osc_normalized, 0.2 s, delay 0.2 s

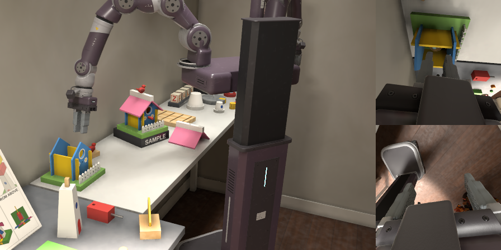R 191 -435 295, 1 -1 -100, 0 -100 1, 94. L 116 624 169, -14 17 -98, -84 -54 3, 22. Base. Camera -1333 1049 734, 80 -49 -34, -51 -86 4

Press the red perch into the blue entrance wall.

[0.000, -0.003, -0.001, 0.000, 0.000, 0.000, -1.00, 0.182, -0.071, -0.178, 0.139, 0.048, -0.072, 0.53, 0.000, 0.000, 0.000]
